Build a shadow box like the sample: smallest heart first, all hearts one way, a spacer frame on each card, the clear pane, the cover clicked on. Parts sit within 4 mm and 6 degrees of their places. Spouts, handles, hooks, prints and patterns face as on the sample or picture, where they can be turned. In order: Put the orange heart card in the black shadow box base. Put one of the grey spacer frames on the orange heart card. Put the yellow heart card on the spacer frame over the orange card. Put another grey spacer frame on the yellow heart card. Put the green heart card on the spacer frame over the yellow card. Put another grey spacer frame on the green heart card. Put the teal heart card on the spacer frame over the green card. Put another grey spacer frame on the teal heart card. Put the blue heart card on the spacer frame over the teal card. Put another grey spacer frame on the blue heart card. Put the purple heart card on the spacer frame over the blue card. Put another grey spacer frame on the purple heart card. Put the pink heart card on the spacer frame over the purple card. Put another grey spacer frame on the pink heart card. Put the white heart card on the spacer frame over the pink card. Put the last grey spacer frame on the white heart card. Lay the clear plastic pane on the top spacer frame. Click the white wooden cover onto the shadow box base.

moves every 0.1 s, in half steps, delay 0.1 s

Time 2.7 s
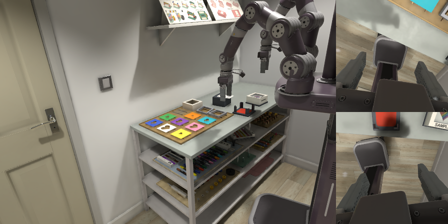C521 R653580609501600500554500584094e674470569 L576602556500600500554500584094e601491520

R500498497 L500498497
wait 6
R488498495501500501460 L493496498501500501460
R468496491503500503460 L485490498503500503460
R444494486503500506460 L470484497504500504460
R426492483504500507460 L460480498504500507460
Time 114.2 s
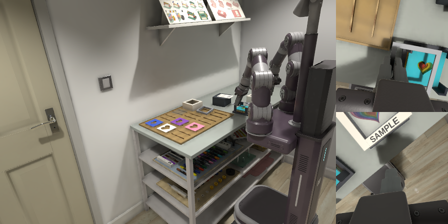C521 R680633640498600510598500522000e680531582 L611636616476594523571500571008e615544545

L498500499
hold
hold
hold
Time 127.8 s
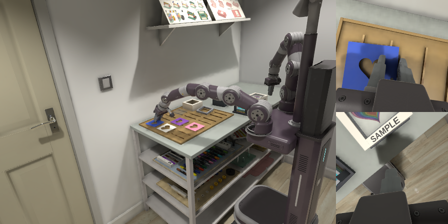C521 R680633640498600510598500522000e680531581 L466652610461583541573500569025e545587550

hold
L503486499
L508476498
L525470497498500496500
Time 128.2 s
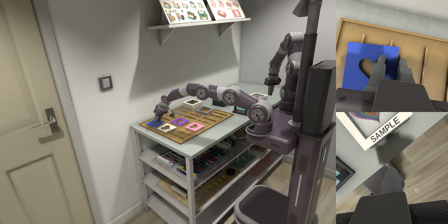C521 R680633640498600510598500522000e680531581 L466651610461583541573500569023e545585550

L544474497497500493500
L534482498496500495500
L515492498
hold
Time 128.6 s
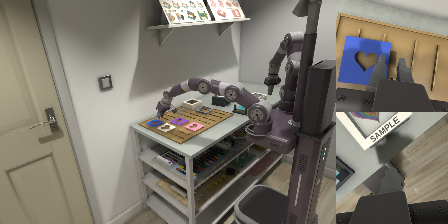C521 R680633640498600510598500522000e680531581 L472647610464584539573499569023e548579550

hold
hold
hold
L495496497502500501510
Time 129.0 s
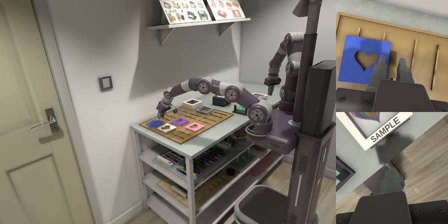C521 R680633640498600510598500522000e680531581 L472647609464585539573499569023e548579550

L484494495502498504500
L480494494
L480492494502498504500
L484494495
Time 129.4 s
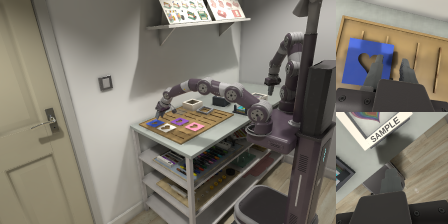C521 R680633640498600510598500522000e680531581 L469646609462584539572500569033e547580550

L489494495502498501500
L495496497502498501500
hold
hold
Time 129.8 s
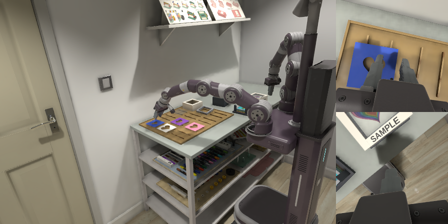C521 R680633640498600510598500522000e680531581 L467646608461583540571500570033e546582549

hold
hold
L501510498
L503520499
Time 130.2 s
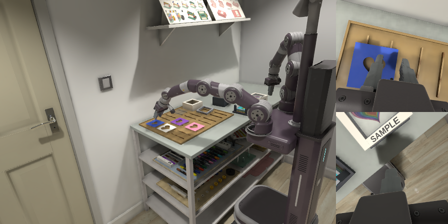C521 R680633640498600510598500522000e680531581 L467646608461583540571500570033e546582549

L503526499
L501524498
L501518498
L501512498
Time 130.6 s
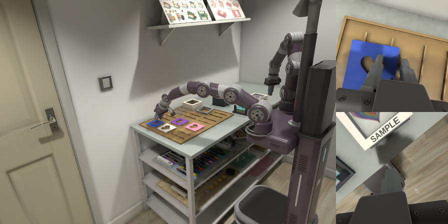C521 R680633640498600510598500522000e680531581 L467651608461583540571500570033e546584549

hold
hold
hold
L503498499500500500491
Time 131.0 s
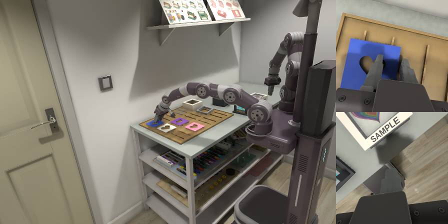C521 R680633640498600510598500522000e680531581 L467653608461583540571500570033e546585550

hold
hold
L501498498
hold
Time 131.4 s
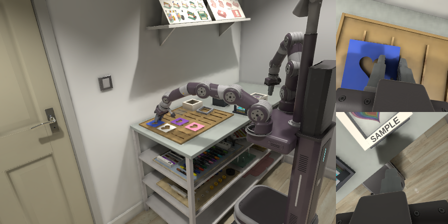C521 R680633640498600510598500522000e680531581 L467653608461583540571500570026e546585550

hold
hold
L501496498
L501492498
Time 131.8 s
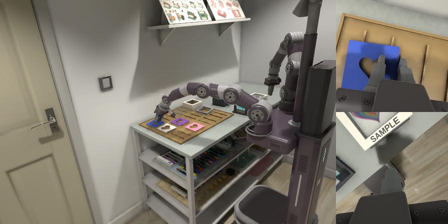C521 R680633640498600510598500522000e680531581 L467653608461583540571500570026e546585550

L501488498
L501486498
L501486498
L501486498
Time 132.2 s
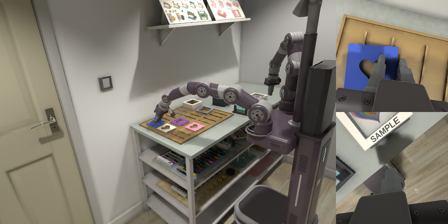C521 R680633640498600510598500522000e680531581 L467651608461583540571500570025e546584549

hold
hold
hold
hold
